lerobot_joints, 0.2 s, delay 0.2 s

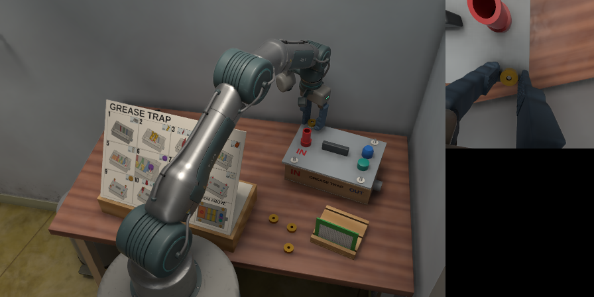R joints 48 53 67 0 60 8, 498 -518 138, 0 0 -100, 83 56 0, 35. Torso joints 248. Base. Camera -573 -78 1197, 69 -10 -72, -20 -98 -6
{"j1.pos": 47.9, "j2.pos": 52.8, "j3.pos": 66.6, "j4.pos": 0.0, "j5.pos": 60.3, "j6.pos": 8.1, "grip.pos": 39, "t1.pos": 248.4, "forward.pos": 0.0, "left.pos": 0.0, "turn_left.pos": 0.0}

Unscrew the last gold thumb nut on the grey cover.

{"j1.pos": 48.3, "j2.pos": 53.1, "j3.pos": 65.9, "j4.pos": 0.1, "j5.pos": 60.6, "j6.pos": 18.7, "grip.pos": 24, "t1.pos": 248.5, "forward.pos": 0.0, "left.pos": 0.0, "turn_left.pos": 0.0}
